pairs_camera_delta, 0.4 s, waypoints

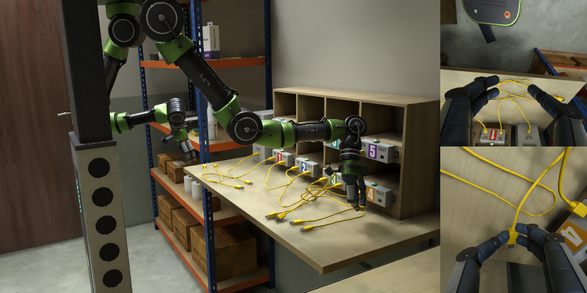R 429 181 1213, 26 93 24, 54 -35 77, 8, tips 0 -15 143, 12 11 146, -12 10 146. L -135 47 1652, 29 90 33, -42 -19 89, 46, tips 0 32 145, 12 -32 146, -12 -31 146. Base. Camera 1402, -5 -97 -23

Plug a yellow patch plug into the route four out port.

R: position x=+1 y=-9 z=-2 rotation rx=+0.8 ry=-39.9 rz=-11.6 grip=-8 thumb thumb_x=+0 thumb_y=+21 thumb_z=-10 index index_x=+0 index_y=-18 index_z=-8 middle middle_x=+0 middle_y=-18 middle_z=-9 | L: position x=+0 y=+0 z=+0 grip=+1 thumb thumb_x=+0 thumb_y=+1 thumb_z=+0 middle middle_x=+0 middle_y=+0 middle_z=+0 | base forward=+0 left=+0 turn_left=+0.0
